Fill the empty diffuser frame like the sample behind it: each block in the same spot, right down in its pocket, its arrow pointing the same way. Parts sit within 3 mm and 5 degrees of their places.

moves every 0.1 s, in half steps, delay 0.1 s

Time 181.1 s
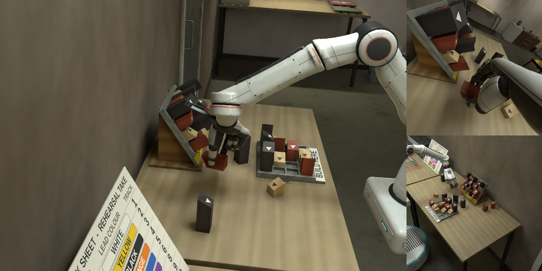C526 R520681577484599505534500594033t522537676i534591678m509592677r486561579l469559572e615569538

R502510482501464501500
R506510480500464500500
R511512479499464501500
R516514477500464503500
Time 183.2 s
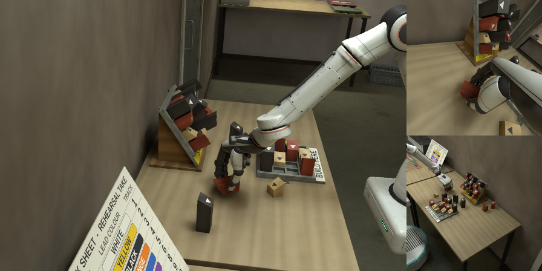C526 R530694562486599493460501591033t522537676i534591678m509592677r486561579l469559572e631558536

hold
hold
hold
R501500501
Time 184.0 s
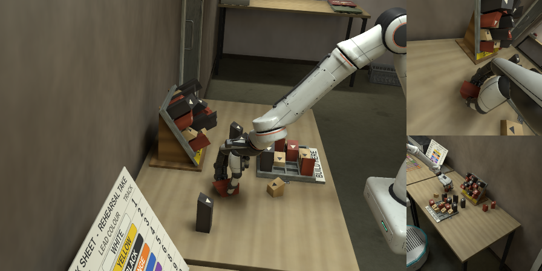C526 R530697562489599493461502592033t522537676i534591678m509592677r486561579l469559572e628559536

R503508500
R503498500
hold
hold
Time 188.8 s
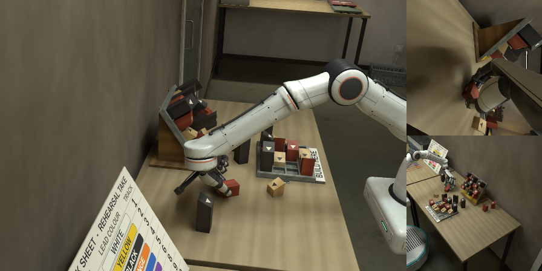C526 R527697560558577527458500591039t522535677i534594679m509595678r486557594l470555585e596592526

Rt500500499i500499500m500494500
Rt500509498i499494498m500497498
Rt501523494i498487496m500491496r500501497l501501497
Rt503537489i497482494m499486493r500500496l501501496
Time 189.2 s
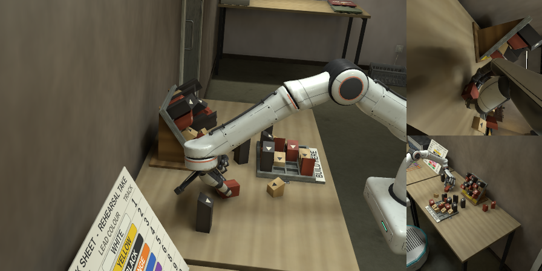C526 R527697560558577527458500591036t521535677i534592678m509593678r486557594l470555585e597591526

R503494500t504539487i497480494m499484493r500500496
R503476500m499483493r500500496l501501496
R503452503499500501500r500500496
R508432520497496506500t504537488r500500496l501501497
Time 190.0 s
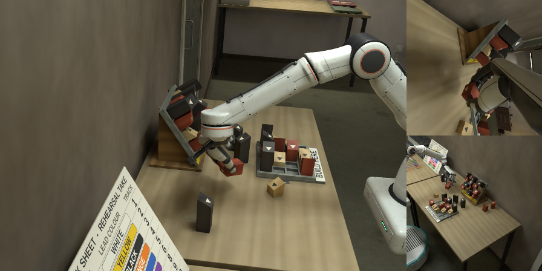C526 R530679569547584526452500588033t521537676i534591678m509592677r486557584l470558576e608575530

R542448578483480526500r500501497l500501497
R545452578483480526500
R547454577482480528500r500502499
R551458576481480526500
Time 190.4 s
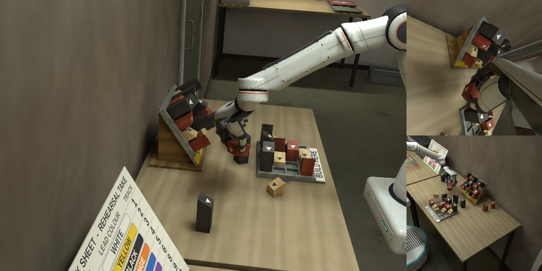C526 R537669586527594521438500579033t521537676i534591678m509592677r486558580l469559573e632558539

R552462574479480525500r499502499
R547470563482482522500
R539474551485486516500
R534480542487488515500
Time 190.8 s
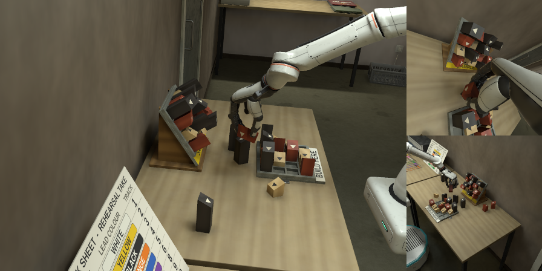C526 R546663600509599508428500569033t521537676i534591678m509592677r485560580l469559572e653550542

R532482541487488512500
R533484538488490511500
R531486534488490511500
R529488531488490511500
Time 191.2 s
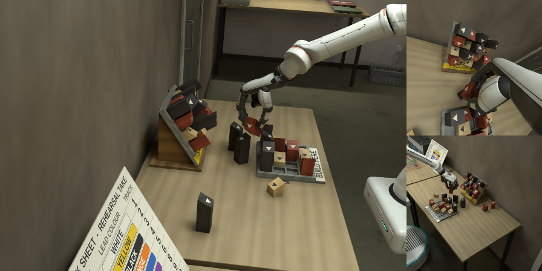C526 R552659608499600499422500562033t521537676i534591678m509592677r485560580l469559572e660548543

R530488532488490508500
R533488532487490509500
R534490534485490511500
R534490534484488509500
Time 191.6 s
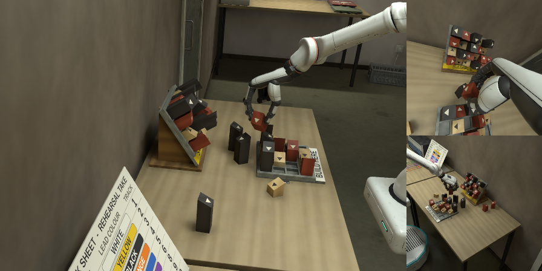C526 R558657614494599491418500557033t521537676i534591678m509592677r485560580l469559572e663548544

R541490538481486509500
R555488547477482513500
R566490556473480515500
R569492556470478514500
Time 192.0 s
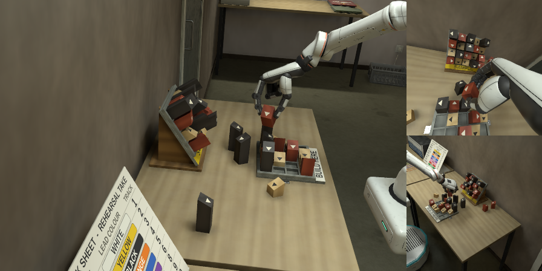C526 R569654624487596474411500546033t521537676i534591678m509592677r485560580l469559572e662549550

R570498552468478513500
R573504549470478512500
R575512545467478509500
R576518544466478507500
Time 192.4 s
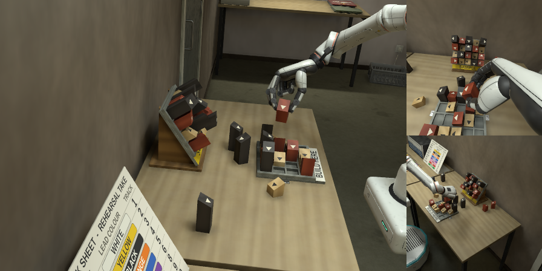C526 R584654634483586452405499531033t521537676i534591678m509592677r485560580l469559572e660555569

R579530541467478506500
R579546538466478504500
R571564530469480502500
R556580522476484500500
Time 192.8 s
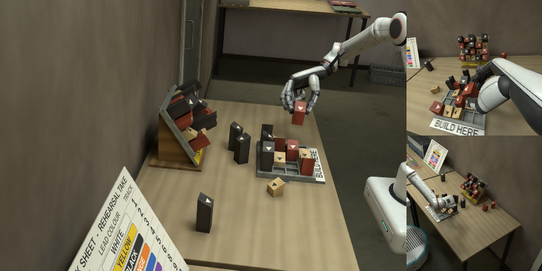C526 R599659642487573433402499518033t521537676i534591678m509592677r485560580l469559572e660569592

R538578511483488499500
R518560502
R506534497
R500512497
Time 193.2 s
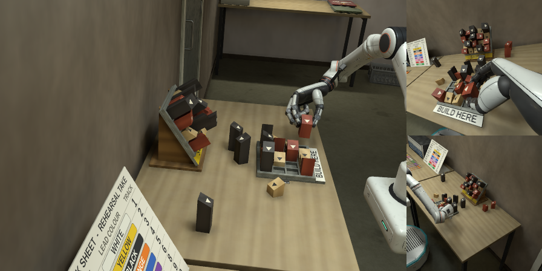C526 R607675645492564424400500510033t521537676i534591678m509592677r485560580l469559572e661583606

hold
R500500497
hold
hold
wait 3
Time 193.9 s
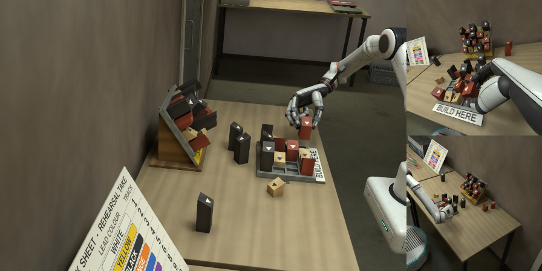C526 R607676645493564424400500509033t521537676i534591678m509592677r485560580l469559572e661584606

R499498496
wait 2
Rt505537488i497479493r500501499
hold
R499502499499500499500
R497518500496500498500
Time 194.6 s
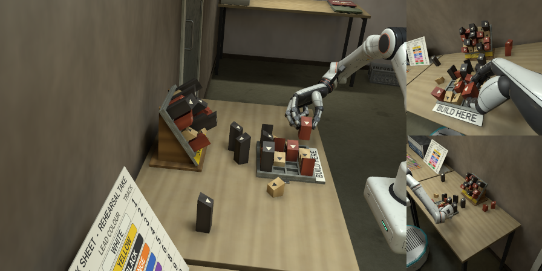C526 R607676645493564424400500509033t521537676i534591678m509592677r486561579l469559572e661584606

R496534501492502497500
R497542500
R500540497
R500528497
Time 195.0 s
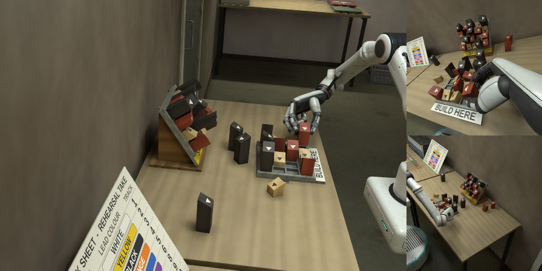C526 R607682645494561421401503510033t521537676i534591678m509592677r486561579l469559572e660589609

R500516497
R500508497
R500508497500500500500
R500506500
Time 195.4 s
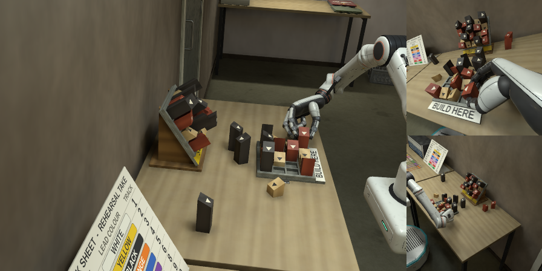C526 R607687645494561421401503510033t521537676i534591678m509592677r486561579l469559572e659591611

R500506500
R501506499
R500506497
R500508497
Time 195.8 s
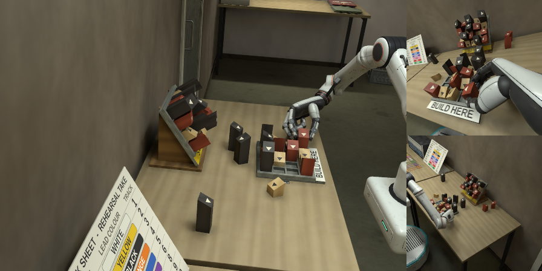C526 R607689645494561421401503510033t521537676i534591678m509592677r486561579l469559572e659592611

R500506497
R500508497
R500508497
R500508497
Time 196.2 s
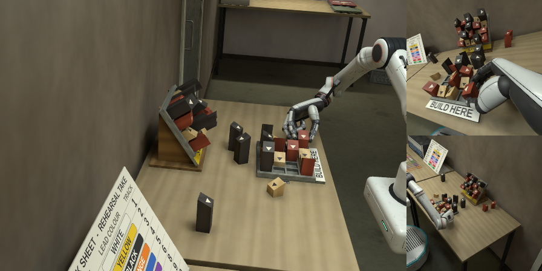C526 R607690645494561421401503510033t521537676i534591678m509592677r486561579l469559572e659593612

R501510499
R500512497
R500510497
hold
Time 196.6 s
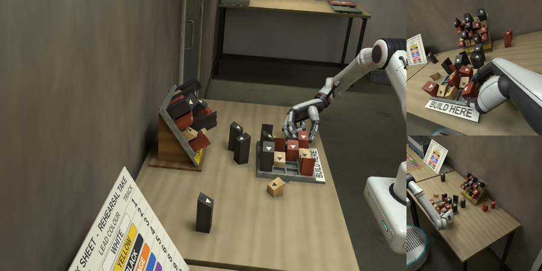C526 R607691645493561421401502510033t523537677i534591678m509592677r486561579l469559572e659594612

hold
R500500497t501520495i499490497m499492497
R502502496t499500500i500499500m500499500
Rt500499500i500501500m500501500
R504502496t500499500i500502500m500501500
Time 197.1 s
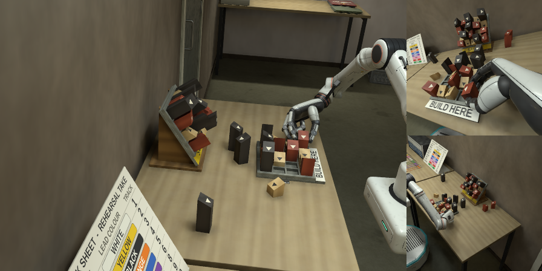C526 R607691645493561421401502510036t523535677i534592679m509593678r486561579l469559572e659594612

Rt500499500i500502500m500502500
R503492497t500498500i500502500m500502500
R501476499t500493500i499511500m500508500r500500504l501498504
R501456499t499489500i499514499m500514500r500498505l500498504
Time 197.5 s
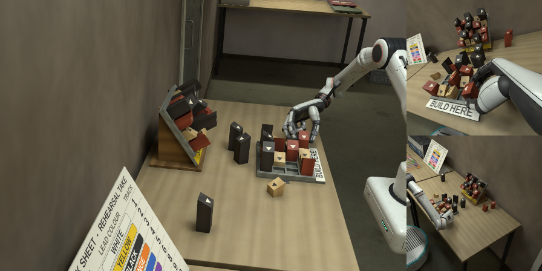C526 R607691645494561421401503510040t523534677i534595679m509596678r486561579l469559572e659594612

R501432499i500513499r500497510l501497508
R501414499501500499500i500506500l500499505
R500414497511500498500i500502500r500500505l500500504
R497426494521500497500r500500503l501500502
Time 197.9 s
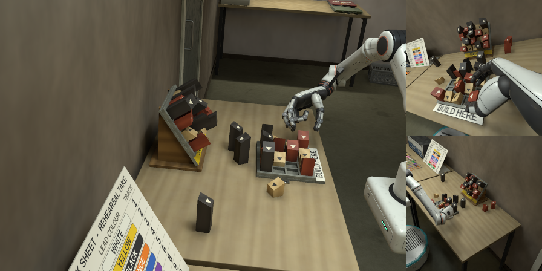C526 R607675645494563422401503511065t522523677i534610678m509609678r486557589l469556580e660586608

R496438493528500498500r500500503l501500502
R499448493533498497500l501500502
R499452493534498496500r500499502l500500502
R497456491534500496500
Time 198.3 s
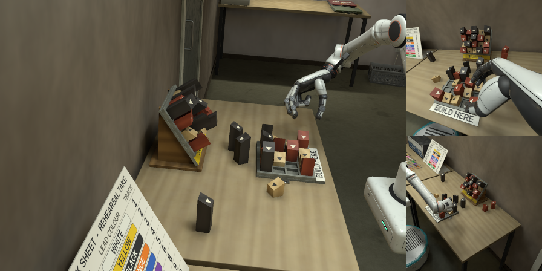C526 R607665645495577436401502511066t521523677i534610678m509609678r486558592l470556583e662571595

R499460490535500497500r500500501l500499501
R500462492535500497500l501499501
R500464492535500497500
R497466491535500497500
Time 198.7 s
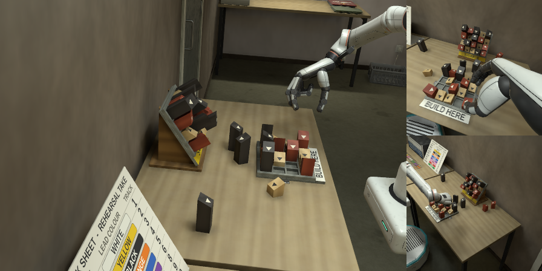C526 R607656645497592461401502512066t521523677i534610678m509609678r486557594l470555585e663559579

R498472489534498496500
R498474489534498496500
R499480490534500496500
R500486492530500497500
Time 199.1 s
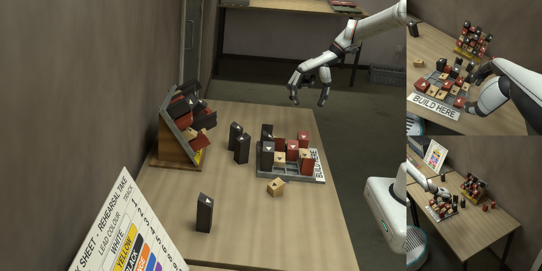C526 R606651644500599485401501512066t521523677i534610678m509609678r486557594l470555585e666552563

R499496493523500498500
R499504496513500499500
R500504497506500500500
hold
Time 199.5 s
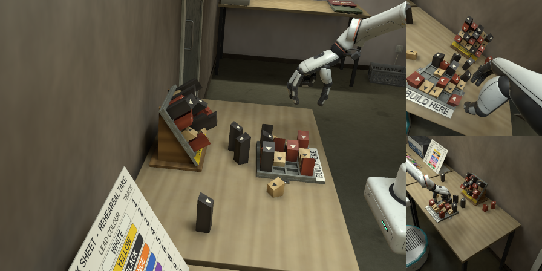C526 R606650644501600499401501512066t521523677i534610678m509609678r486557594l470555585e668549553

hold
hold
hold
B500495500
B499487500
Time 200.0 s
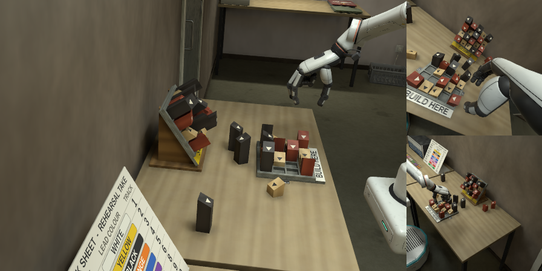C526 R606650644501600500401501512066t521523677i534610678m509609678r486557594l470555585e668549552

B498476500
B498467500
B497459500
B497451500
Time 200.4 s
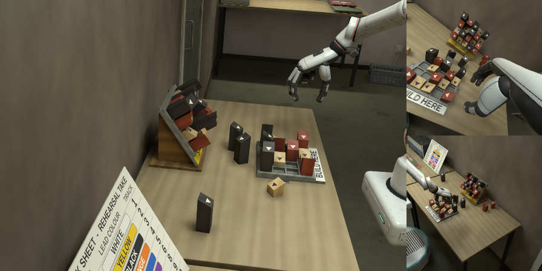C526 R608650655501600500401500512066t521523677i534610678m509609678r486557594l470555585e669549561

B496444500
B496439500
B496436499
B496433499
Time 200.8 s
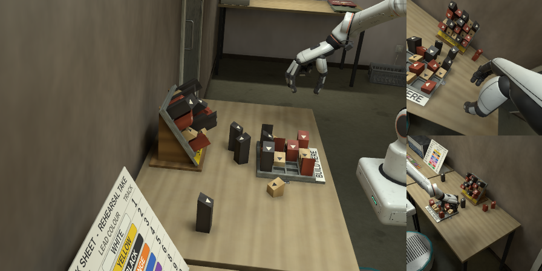C526 R610650680501600500401501512066t521523677i534610678m509609678r486557594l470555585e671549585

B495431500
B495430500
B496432500
B496436500
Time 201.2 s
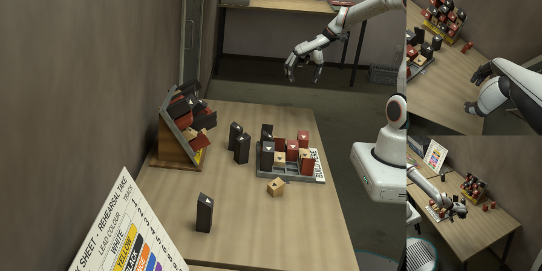C526 R613650710501600500401501512066t521523677i534610678m509609678r486557594l470555585e674549614

B496440500
B496446500
B497453500
B497460500
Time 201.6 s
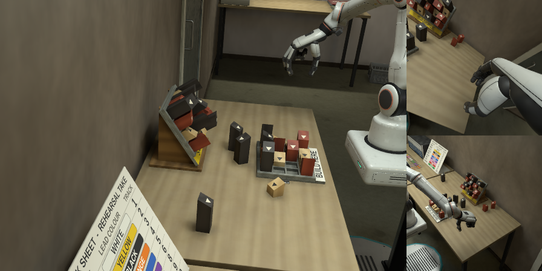C526 R616650735501600500401501512066t521523677i534610678m509609678r486557594l470555585e677549641

B498468500
B499477500
B499487500
hold
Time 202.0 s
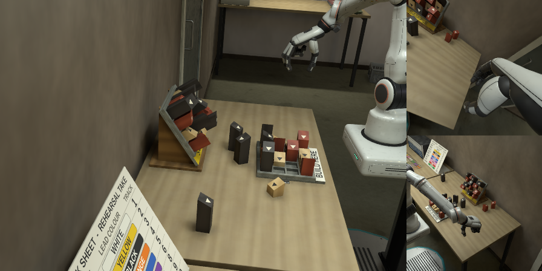C526 R617650747500600500401500512066t521523677i534610678m509609678r486557594l470555585e678549655

hold
hold
hold
R482492489500508500500
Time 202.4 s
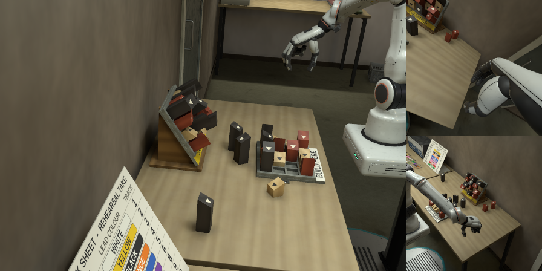C526 R617650748501600500401501512066t521523677i534610678m509609678r486557594l470555585e678549656

R460488477500516500500
R434494461500524500500
R414504451501532501500
R409508448501536501500
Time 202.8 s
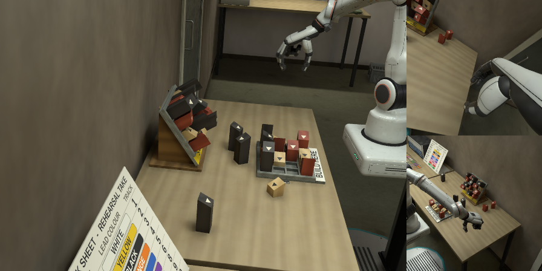C526 R609649744501600499403501523066t521523677i534610678m509609678r486557594l470555585e678548651

R414510451501534501500
R422512457501530501500
R431512461501526501500
R436512464503524503500
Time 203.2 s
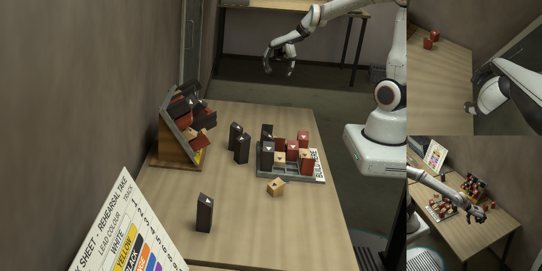C526 R589652733501600499413502549066t521523677i534610678m509609678r486557594l470555585e678548646

R439512467503524503500
R439512467501522501500
R443510468501520501500
R446510468501520501500
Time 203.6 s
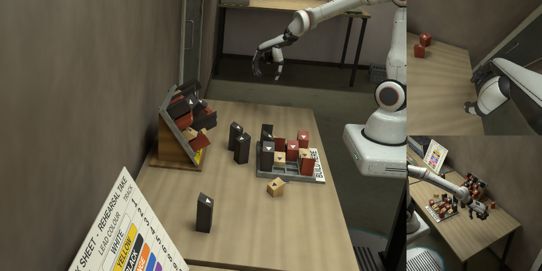C526 R576655725501600499422501563066t521523677i534610678m509609678r486557594l470555585e676548646

R443512468501522501500
R439514467501524501500
R439514467501524501500
R431518463501528501500
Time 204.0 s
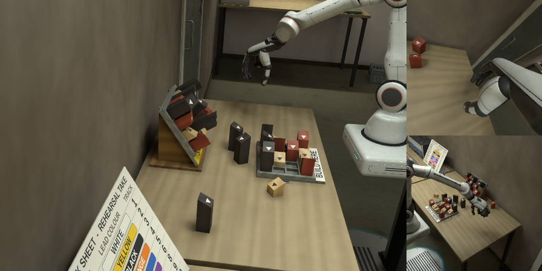C526 R563658718501600500434500575066t521523677i534610678m509609678r486557594l470555585e670549647

R420520457500532503500
R410524453500534500500
R407524450500536500500
R407526450501536501500
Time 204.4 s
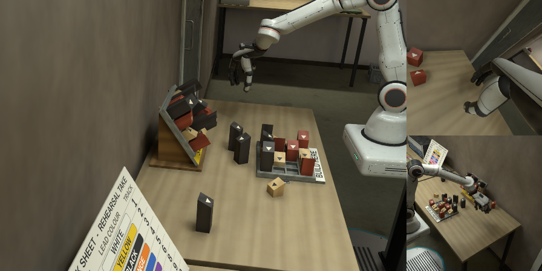C526 R548662710500600500451500587066t521523677i534610678m509609678r486557594l470555585e656552650

R406528448501536501500
R406530448500536500500
R404532450500536500500
R410534453501534501500
